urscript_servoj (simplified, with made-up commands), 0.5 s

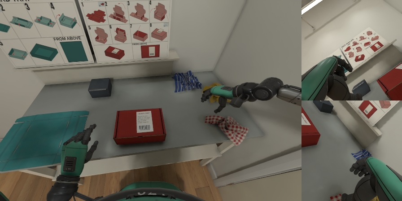R joints 68 83 -81 116 76 -36 6, 457 -284 933, 4 3 -100, 86 50 5, 60, tips 15 9 124, 21 84 126, 4 85 126, -12 85 122, -27 87 109. L joints -28 76 -46 137 -94 -76 122, 299 215 944, 86 -4 -50, -50 5 -87, 40, tips 15 -9 124, 16 -84 125, 7 -44 74, -10 -40 66, -21 -39 60. Torso joints 310. Base. Head 0 45. Camera 108 0 1363, 66 0 -75, 0 -100 0
right: servoj([1.1815, 1.4513, -1.4219, 2.0256, 1.3212, -0.6329, 0.1040])
right: rq_move(95)
right: set_thumb([0.015, 0.009, 0.124])
right: set_index([0.021, 0.084, 0.126])
right: set_middle([0.004, 0.085, 0.126])
right: set_ring([-0.012, 0.085, 0.122])
right: set_little([-0.027, 0.087, 0.109])
left: servoj([-0.4940, 1.3236, -0.8035, 2.3887, -1.6364, -1.3340, 2.1365])
left: rq_move(149)
left: set_thumb([0.015, -0.009, 0.124])
left: set_index([0.016, -0.084, 0.125])
left: set_middle([0.007, -0.044, 0.074])
left: set_ring([-0.010, -0.040, 0.066])
left: set_little([-0.021, -0.039, 0.060])
set_torso([0.310])
set_base([0.000, 0.000, 0.0000])
set_head([0.0006, 0.7871])

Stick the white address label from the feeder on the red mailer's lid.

halt
